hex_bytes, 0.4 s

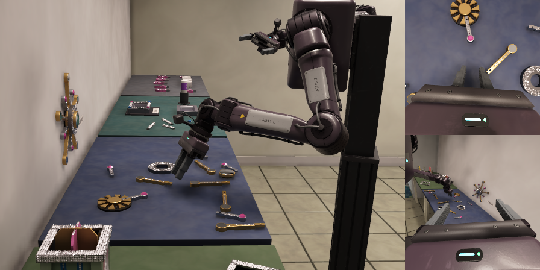R 209 141 1906, -65 7 -75, -71 -39 58, 110. L -61 477 1291, -47 87 -17, -35 0 94, 30. Base. Camera 539, 1 27 96, 100 -3 0

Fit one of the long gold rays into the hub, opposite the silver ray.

7FD8038018008008000004318C65EB6EC7C79FEB99800800800
